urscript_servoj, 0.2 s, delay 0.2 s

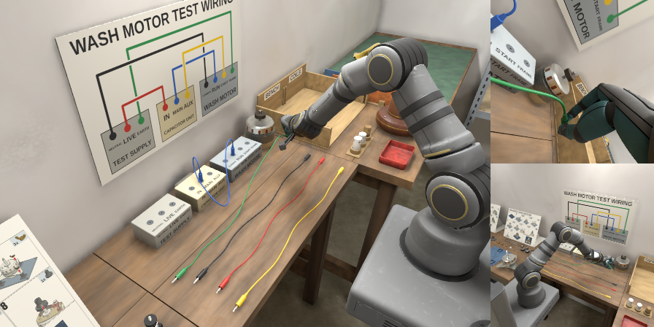R joints 23 43 1 101 48 -30 -51, 556 -279 117, 12 -43 -90, 81 -48 34, 2, tips 13 28 105, 13 48 106, 5 37 57. Torso joints 595. Base. Camera 109 621 742, 46 -66 -60, -83 -56 0
servoj([0.4048, 0.7491, 0.0167, 1.7670, 0.8372, -0.5207, -0.8833])
rq_move(247)
set_thumb([0.013, 0.028, 0.105])
set_index([0.013, 0.048, 0.106])
set_middle([0.005, 0.037, 0.057])
set_torso([0.595])
set_base([0.000, 0.000, 0.0000])

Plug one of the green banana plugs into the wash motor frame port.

servoj([0.4977, 0.7154, 0.1447, 1.7657, 0.9715, -0.5294, -0.5008])
rq_move(255)
set_thumb([0.013, 0.033, 0.103])
set_index([0.014, 0.043, 0.105])
set_base([0.000, 0.000, 0.0001])
